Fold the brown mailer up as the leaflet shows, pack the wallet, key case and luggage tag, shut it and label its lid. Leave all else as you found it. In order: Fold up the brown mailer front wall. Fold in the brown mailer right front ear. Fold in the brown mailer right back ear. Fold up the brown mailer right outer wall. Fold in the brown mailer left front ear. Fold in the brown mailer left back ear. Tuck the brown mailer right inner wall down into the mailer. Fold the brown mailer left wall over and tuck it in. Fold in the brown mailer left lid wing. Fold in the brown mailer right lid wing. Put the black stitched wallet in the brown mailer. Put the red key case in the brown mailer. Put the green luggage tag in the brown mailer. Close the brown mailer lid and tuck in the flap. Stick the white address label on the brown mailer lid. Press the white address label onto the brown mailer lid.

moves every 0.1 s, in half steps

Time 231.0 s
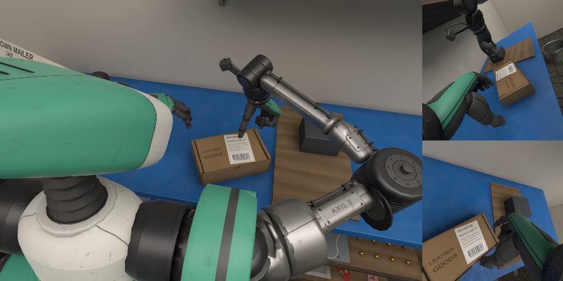C548 R525642389479596480571529565054t515499624i515594626m506543574r490540566l479539559e574599319 L472639385523597507407524470080t515501625i521406625m504406625r487405622l473405607e369642361

R412554510506500495500e468512559
R429570509506500495500e470518549
R460562505e482518528
R484540503
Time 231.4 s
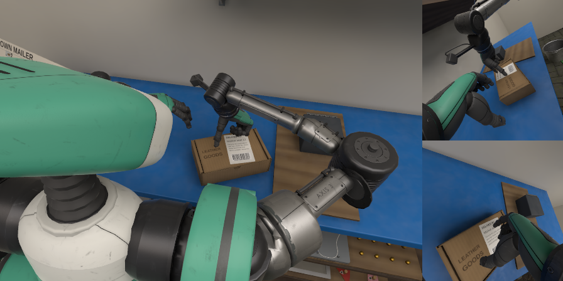C548 R512653391483597483571524566054t515499624i515594626m506543574r490540566l479539559e569602329 L472639385523597507407524470080t515501625i521406625m504406625r487405622l473405607e369643361

R500526500
R502522499
R501522497
hold
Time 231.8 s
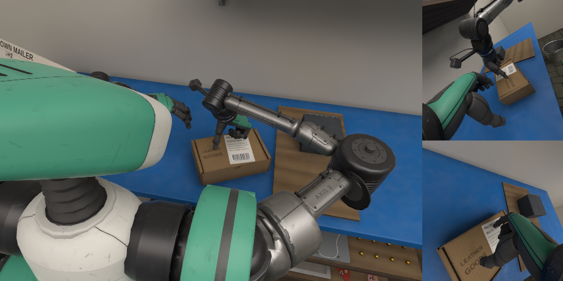C548 R511656391483598486572522566054t515499624i514593626m506543574r490540566l479539559e569603329 L471638384523597507407524470080t515501625i521406625m504406625r487405622l473405607e369643361

hold
hold
Ri502503499
R501510497
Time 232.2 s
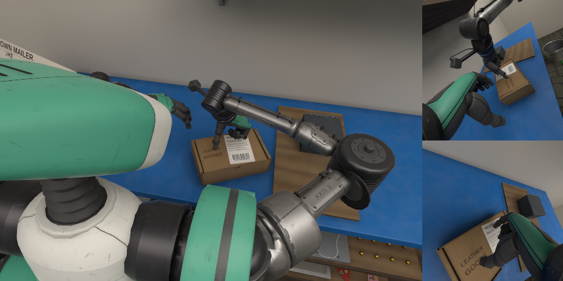C548 R511656392484598487572521566053t515499624i514593625m506543574r490540566l479539559e569603329 L471638384523597507407524470080t515501625i521406625m504406625r487405622l473405607e369643361

R501490497i502503500
R504480480i502503500
R510478454
R510490440i499499500
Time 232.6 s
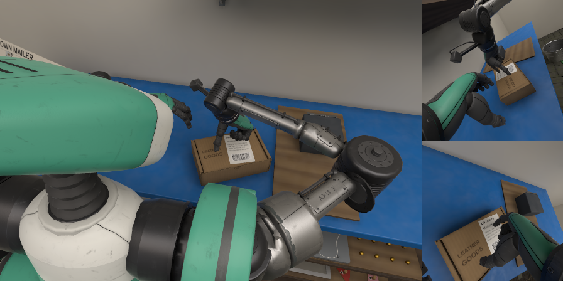C548 R512654386483597484572524566055t515499624i516596625m506543574r490540566l479539559e570603327 L472639385523597507407524470080t515501625i521406625m504406625r487405622l473405607e369643361

R507508457
R502522481
R500528496
R500522500
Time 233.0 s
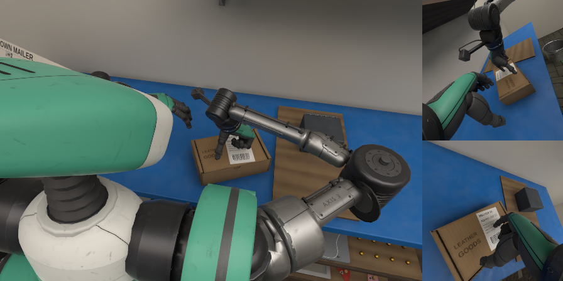C548 R512656382483597485572523566054t515499624i514594625m506543574r490540566l479539559e573604323 L472638385523597507407524470080t515501625i521406625m504406625r487405622l473405607e369643361

hold
R501506497
R501490497i501501501e500488500
R503480483i501500501
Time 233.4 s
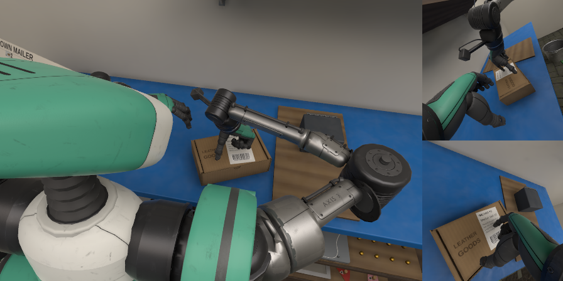C548 R513656382483597484572523566055t515499624i515595625m506543574r490540566l479539559e573604323 L472639385523597507407524470080t515501625i521406625m504406625r487405622l473405607e369643361

R507478453
R508492441i500499500
R506510455
R503524483
